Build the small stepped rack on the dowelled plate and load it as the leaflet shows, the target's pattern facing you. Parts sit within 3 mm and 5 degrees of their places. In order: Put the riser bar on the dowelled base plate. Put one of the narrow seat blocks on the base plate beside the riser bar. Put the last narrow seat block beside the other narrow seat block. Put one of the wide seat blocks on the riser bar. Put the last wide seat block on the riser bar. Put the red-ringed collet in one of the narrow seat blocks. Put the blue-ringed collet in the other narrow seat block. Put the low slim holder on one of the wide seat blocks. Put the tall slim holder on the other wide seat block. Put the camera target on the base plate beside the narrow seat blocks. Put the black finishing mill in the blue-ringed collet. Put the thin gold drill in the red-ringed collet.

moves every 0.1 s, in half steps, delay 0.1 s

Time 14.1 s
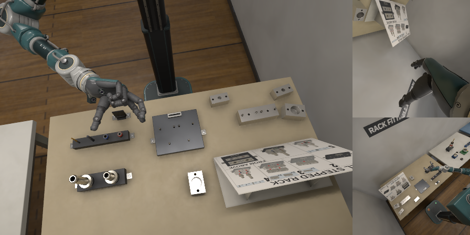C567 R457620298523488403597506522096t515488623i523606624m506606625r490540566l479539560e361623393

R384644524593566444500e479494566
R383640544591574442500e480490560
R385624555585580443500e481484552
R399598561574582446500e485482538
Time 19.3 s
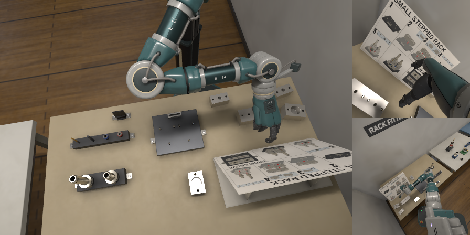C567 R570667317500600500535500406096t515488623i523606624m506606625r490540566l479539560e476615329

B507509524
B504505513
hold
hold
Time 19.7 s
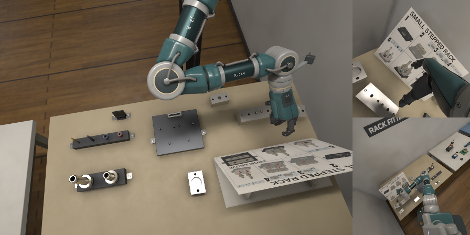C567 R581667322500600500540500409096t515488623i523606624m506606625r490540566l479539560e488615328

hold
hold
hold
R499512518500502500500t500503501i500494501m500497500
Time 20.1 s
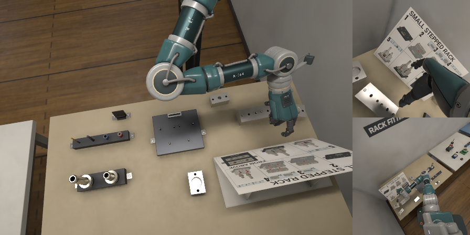C567 R580667321500600500540500408096t515488623i523606624m506606625r490540566l479539560e488616328

R496528532500506500500t500508501i500492501m500492500
R491550553500514500500t500510501i500493501m500490500
R489564565500520500500t500504500i501496500m500495500
R488576573500522502500t500501500i500499500m500499500
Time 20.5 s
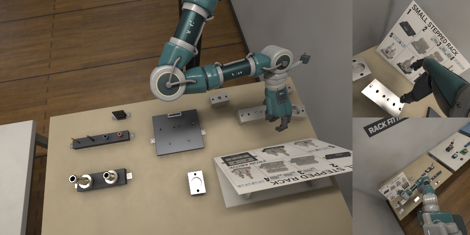C567 R580675328500600500534500406086t515497624i523597626m506598625r490540566l479539560e489622332

R489578567500522502500t500507501i500496500m500497500r500501499l500500499
R493572553500518500500t500502500i500499500m500498500r500501500l501500500
R495560536500512500500t500505500i500498500m500497500
R496540518t500498500i500501500m501500500e502514514
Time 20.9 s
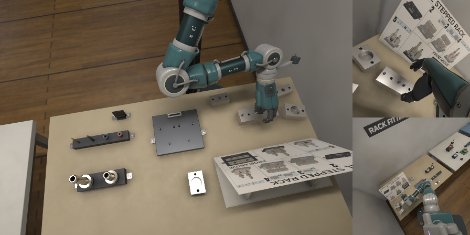C567 R578689340500600500521500402080t515500625i524594626m506595625r490541566l479539560e491637344

R497522506m500501500
Rm500501500
hold
hold
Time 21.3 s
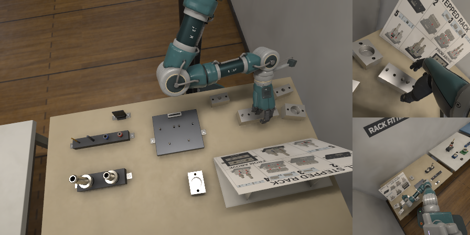C567 R577694341500600500520500402082t515498625i523595626m506596625r490541566l479539560e492639346

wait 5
R500500502
hold
hold
R502510500t500503500i500496500m500495500
R504524499
R504542499i500496500m500495500
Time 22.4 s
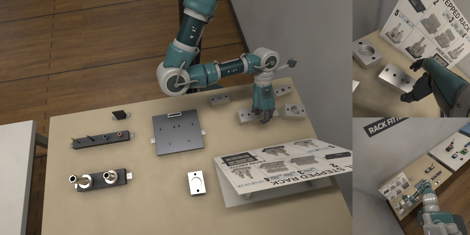C567 R578695341500600500520500402078t515500625i523593626m506593625r490541566l479539560e492639346

R504552501t500503500i500496500m500495500
R502546502i500496500m500495500
R499534504t500503500i500496500m500495500
Ri500496500m500495500
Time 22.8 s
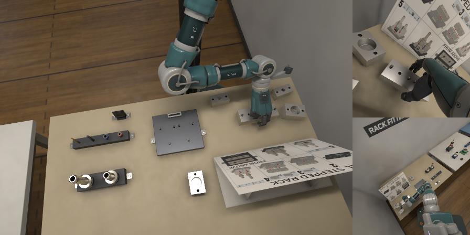C567 R578704340500600500520500402069t515503625i523588626m506587625r490541566l479539560e493642349

R500506502t500502500i500496500m500495500
R500500500498502500500t500503500i500496500m500495500
Ri500495500m500495500
Rt500503500i500495500m500495500
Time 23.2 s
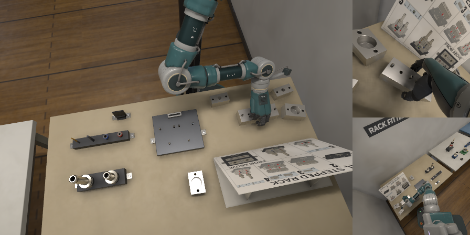C567 R578706340500600500519500402060t515506625i523583626m506580625r490541566l479539560e493643350

Rt500503500i500495500m500499500
R499498504t500503500i500495500
Rt500503500i501500500
Rt500504500
hold
Rt500506499i499495499m500496499
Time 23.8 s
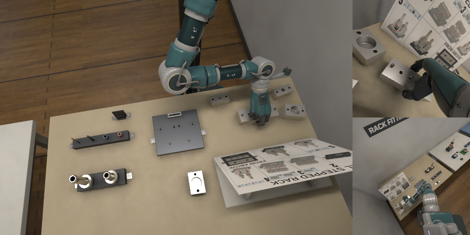C567 R578706340500600500519500402054t515511625i524580626m506580626r490541566l479539560e493643350

Rt501520497i498487498m500488497r500500497l500500498
Rt502533492i498481496m500481494l500500497
Rt503537491i498480496m499481494r500500497
Rt503539490i498478496m499479494r500500497l501500497
hold
Ri498478495r500500497l501501498
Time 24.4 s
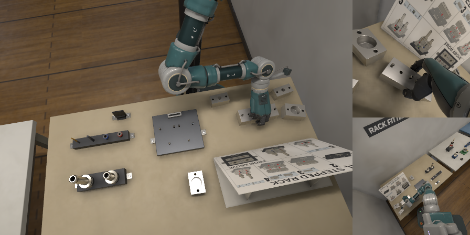C567 R578706340500600500519500402050t515513624i523578625m506578625r490541562l479539556e493643350

Rr500500497l500500498
hold
R499488504t504539489r499501497l500500498
R498474502500498500500e496486485
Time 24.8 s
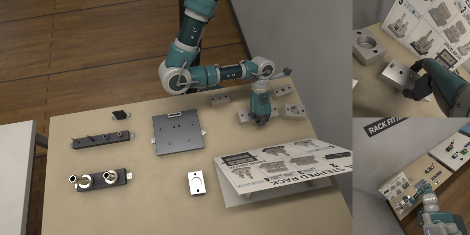C567 R578706340500600500519500402050t515513625i523577625m506577625r491540559l479539554e493643350

R500456488500496500500e494474471
R502440470498492498500r500501499l500501499
R503428450498486498500
R501426434500480500500
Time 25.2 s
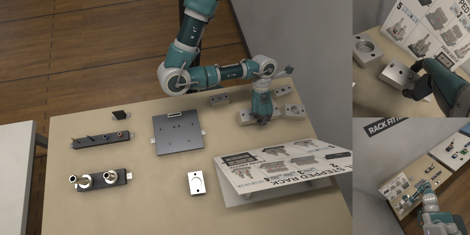C567 R578700338500600500522500402050t516512625i523577625m506577625r490541557l479540552e492639346

R501430423500478500500t502540489r500501499l500501499
R500438425500480500500e484414439
R502450440500486500500e490430454
R502462458e494448469
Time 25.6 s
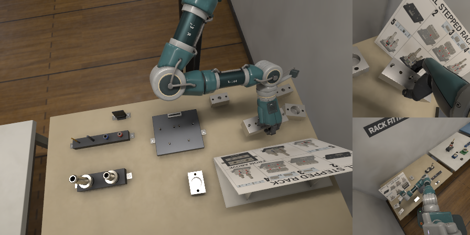C567 R578688323500600500535500406050t516512625i523577625m506577625r490542556l478541551e488625334

R501478482500498498500e496470483
Re497484492
hold
R500492502498500500500
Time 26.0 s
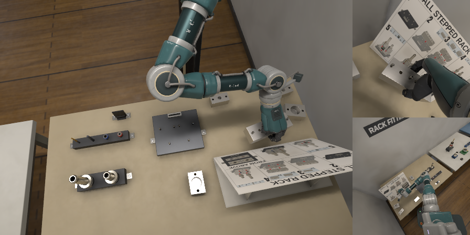C567 R579684317500600500538500408050t516512625i523577625m506577625r490543556l478541551e488619330

hold
hold
B498500496
B492501485
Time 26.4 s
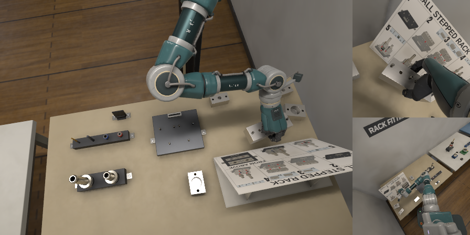C567 R579684317500600500538500408050t516512625i523577625m506577625r490543556l478541551e488619330

R497492504 B484503468
Rt501539489 B475506452
B469508438
B464509430
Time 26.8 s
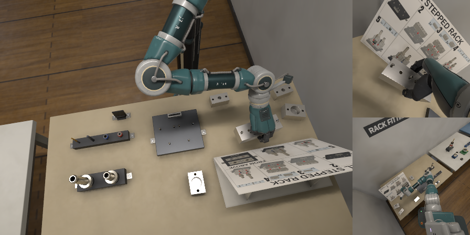C567 R566684317500600500531500405050t515512625i523577625m506577625r490543556l478541551e475618337

B462510425
B462510426
B465509431
B470508440
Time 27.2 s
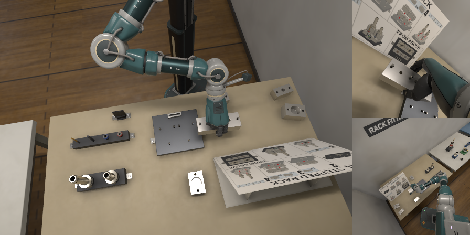C567 R528684323500600500511500401050t514512625i523577625m506577626r490543556l478541551e444619361

B477506453
B485504468
B493501486
hold
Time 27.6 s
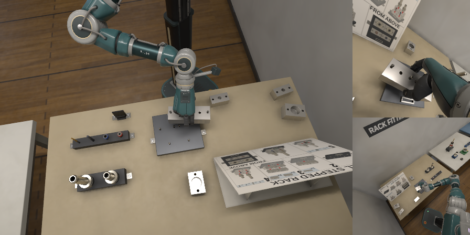C567 R503684332500600499497499400050t514512625i523577625m506577626r490543556l478541551e426619380

hold
hold
hold
hold
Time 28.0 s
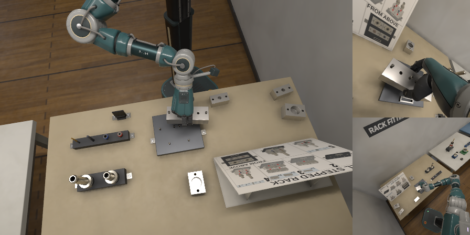C567 R504684331500600500497500400050t514512625i523577625m506577626r490543556l478541551e426619381

Rt504539489
hold
hold
hold
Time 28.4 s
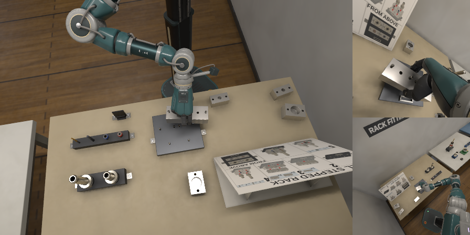C567 R503684331500600500497500400050t515512625i523577625m506577626r490543556l478541551e425619381

hold
R492494483500496500500
R484498457500490500500
R470504425500480500500
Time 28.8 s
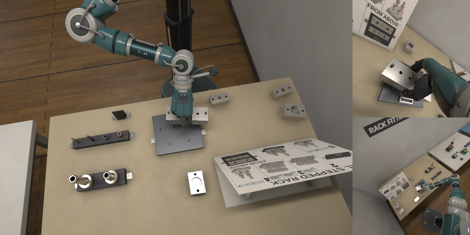C567 R502684329500600500499500400050t515512625i523577625m506577626r490543556l478541551e425618381

R464512410500474500500
R467518417498476500500
R476522438498482500500
R488516470498490498500
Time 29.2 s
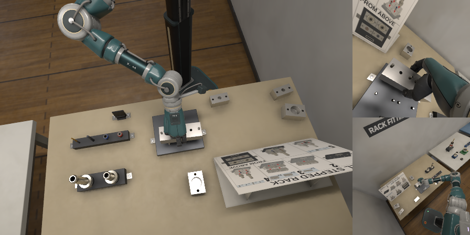C567 R496689312500600500514500401050t515512625i523577625m506577626r490543556l478541551e424611377

R497508492
hold
R501494504
R500490502500500502500
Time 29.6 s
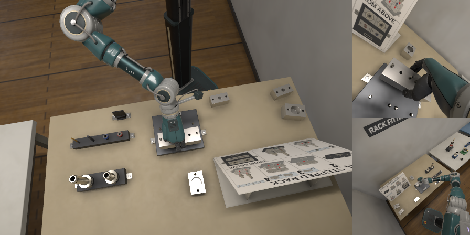C567 R495692310500600500517500401050t515512625i523577625m506577626r490543556l478541551e425613377

R500492502
hold
hold
hold
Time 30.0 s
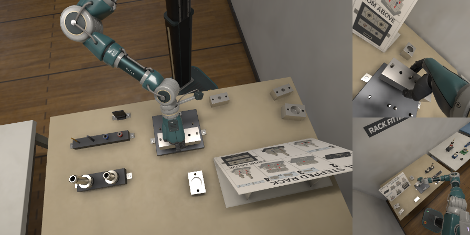C567 R495692310500600500517500402050t515512625i523577625m506577626r490543556l478541551e425613377

hold
R501490504
hold
R501490504
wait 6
R500496502
R500502502
R499504504502498500500
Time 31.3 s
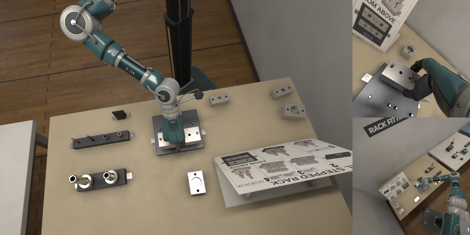C567 R495692310500600500517500402050t515512625i523577625m506577626r490543556l478541551e425613377

R499502504
R499502504
R499504504
R499504504
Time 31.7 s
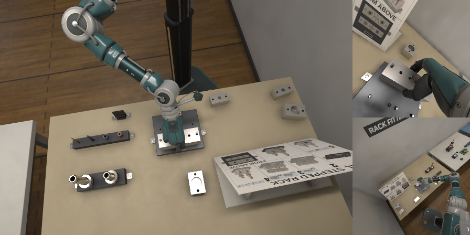C567 R495694310500600501518501402050t515512625i523577625m506577626r490543556l478541551e426614377

R500502502
R502502502
R501502504t502539489i499480496
R501502504
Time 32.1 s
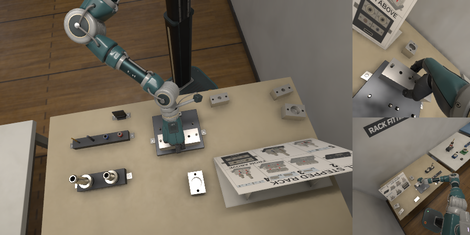C567 R495697309499600501518501402050t515512625i523577625m506577626r490543556l478541551e426616377

R499502504
R499502504
R501504504
R501504504
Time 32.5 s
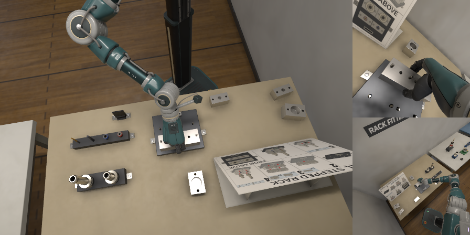C567 R495699310499600501518501402050t515513625i524577626m506577626r490543556l478541551e427618378

R501502504
R501502504
R501502504
R501506504
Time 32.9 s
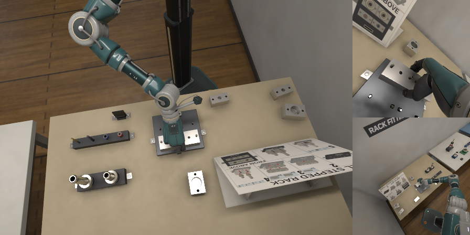C567 R495701310500600501518501402050t515512625i524577626m506577626r490543556l478541551e428619379

R499508504
R499508504
hold
hold
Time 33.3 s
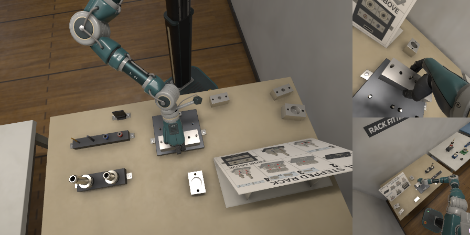C567 R495701309500600500518500402050t514512625i524576626m506577625r490543556l478541551e428620379

R499512506t501521497i499490498m500490497
R499510506t500501500i500501500m500500501
Rt500499500m500501500
Rt500499500i500502500m500502500
Rt500499500i500502500m500502500
Rt500498500i500503500m500502500
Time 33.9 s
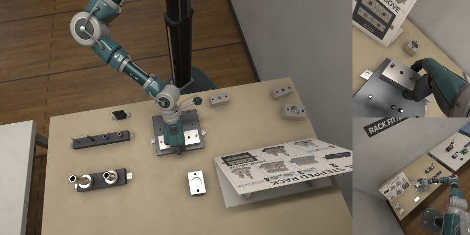C567 R495702309500600501518501402054t514509624i524578626m506579625r490543556l478541551e428620379

Rt501495500i500507500m500508500r500500503l500500502
Rt501493500i500510500m500511500r500499504l500499503
Rt501496500m500508500r500497504l501498506
R500500502t500499500m500503500r500498505
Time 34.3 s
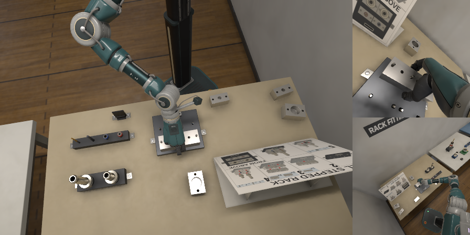C567 R495702310500600501518501402067t515504624i524586626m506586626r490542558l478541553e428620379

Rt500501500i500501500r500499505l500500503
Rr500501503l500500502
Rt500501500r500500502l500500502
Rr500500502
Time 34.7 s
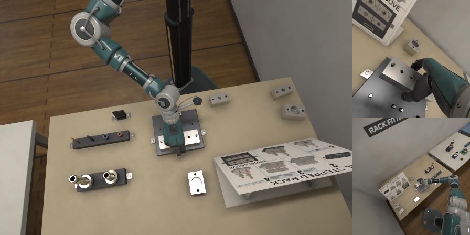C567 R495702310499600501518501402071t515504624i524590626m506590626r490540564l478540558e428621379

hold
R499494504m500501500
R499484504e493482491
R500472502
R502460502
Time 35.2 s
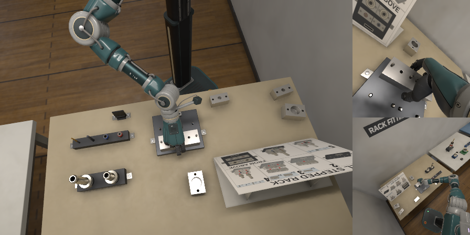C567 R495701310499600501518501402071t515504624i524590626m506590626r490540566l478540559e428619378

R513450510
R533440521498498500500
R560442533496498499500
R585456544494496497500
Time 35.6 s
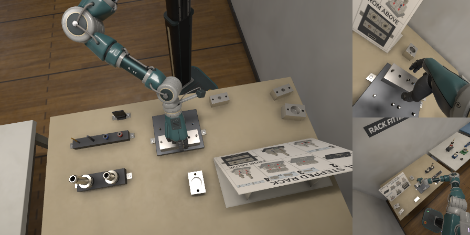C567 R499690312500600500519500402071t515504624i524590626m506590626r490540566l478540559e426614376

R597472554492496497500
R601480557490494499500
R603486557490494499500
R603490557490494499500e564568507
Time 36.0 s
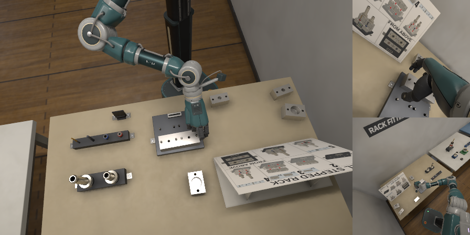C567 R518685322501600494522494403071t515504624i524590626m506590626r490540566l478540559e432625377

R603494557490496497500
R601494557488494496500
R601498557490494497500
R601498557490494499500
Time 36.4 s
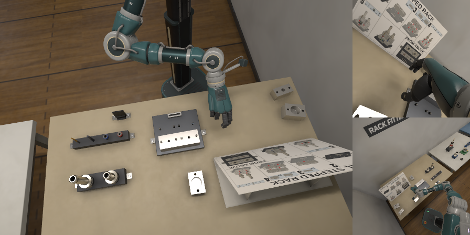C567 R539684333503599487525487404071t515504624i524590626m506590626r490540566l478540559e447639380

R603500557490496499500e587548514
R603500557490496497500
R601502557490494497500
R601504557490494497500
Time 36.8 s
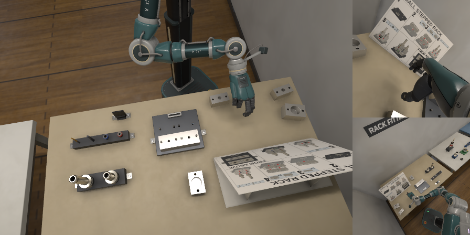C567 R559684343506598481528480406071t515504624i524590626m506590626r490540566l478540559e465649383

R601504557488494496500e588528522
R601504557490494497500e588520522
R601506557490494497500e587516524
R601508557490496497500e589510529
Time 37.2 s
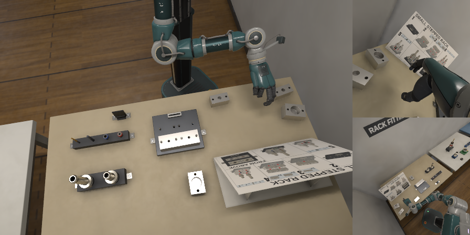C567 R580685354508596474531473409071t515504624i524590626m506590626r490540566l478540559e483655388

R599512556490496497500e589506531
R599512554490496497500e588500533
R590518549494496497500e578498531
R573522542496498497500e565494527
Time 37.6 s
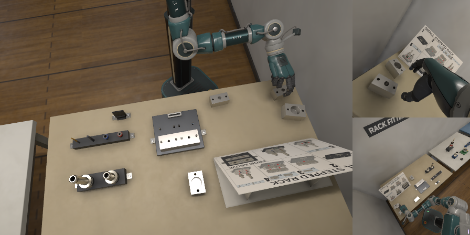C567 R600687364511594468533466412071t515504624i524590626m506590626r490540566l478540559e501657395

R545522526
R518518513
R503510505
hold
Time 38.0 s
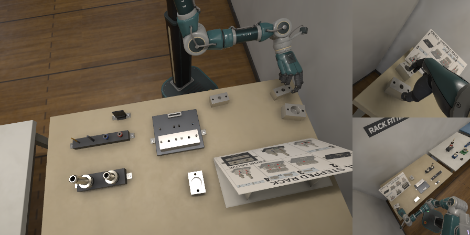C567 R609691369512594467533465412071t515504624i524590626m506590626r490540566l478540559e511656399

R500500502
hold
hold
hold
hold
hold
R500500502
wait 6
R500512502500498500500t500505500i500496500m500495500
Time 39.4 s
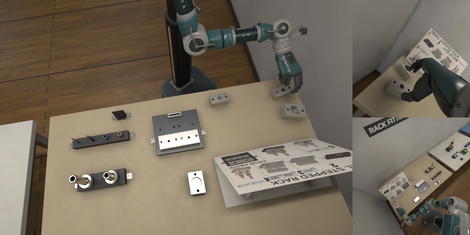C567 R609692369512594468533465412071t515504624i524590626m506590626r490540566l478540559e511656399

R502528502
R500548502t500505500i500496500m500495500
R502558502t500504500i500496500m500495500
R500556502t500504500i500496500m500495500
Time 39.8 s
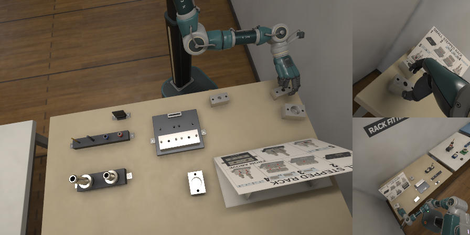C567 R609698368512594468534466412061t515509624i524585626m506585626r490540566l478540559e511656400

R500540502t500504500i500495500m500495500
R499520504t500504500i500495500m500495500
Rt500504500i500495500m500495500
Rt500504500i500495500m500495500
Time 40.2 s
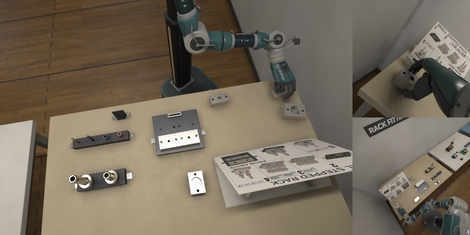C567 R609706368512594468534466412050t515514624i524579626m506578626r490540566l478540559e511657402

Rt500504500i500494500m500494500
Rt500504500i500494500m500494500
Rt500504500i500494500m500499500
Rt500501500i500499500m500499500
Rt501513497i499494498m500493497r500500499l501500499
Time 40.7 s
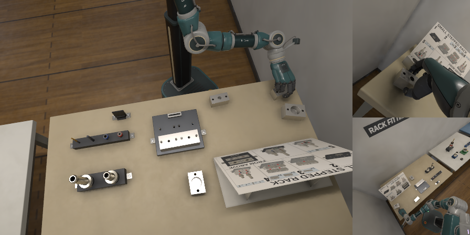C567 R609706368512594468534466412040t515518625i524573626m506574626r490540566l478540559e511657402

Rt502526493i498487496m500486495r500500497l501500497
Rt503534489i498482495m499483493
Ri498484496m499484494r500500497
Ri498483496m499483495r500500497l500500498
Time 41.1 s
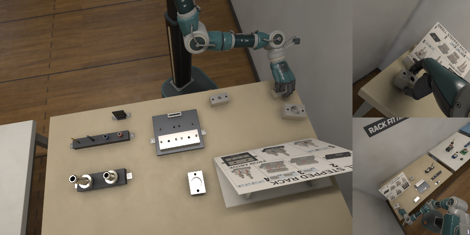C567 R609706369512594468534466412036t515520624i524571625m506571625r490540563l479540556e511657402

Rr500500497l500500498
R500494502r500500497l500501498
R500482502
R486468496t503534489m500484494r500501497l500501498
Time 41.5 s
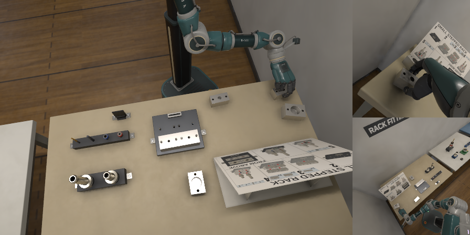C567 R609705368512594468534466412036t516520624i523571625m506571625r490540560l479540554e511657402

R463456489e461504476
R432452480500502500500e434506469
R407452471500504500500t502534489r499501499l500501498e414506468
R394460465500504500500e401502470
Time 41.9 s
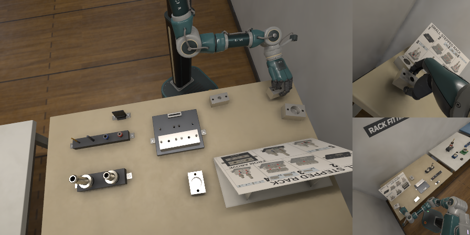C567 R600697365512594468533466412036t516520624i523571625m506570625r491541557l479541552e504657398

R390466464500504500500e397498471
R390470464500506500500r500501499e397490473
R388472464e396484475
R388476464498506502500e394476477
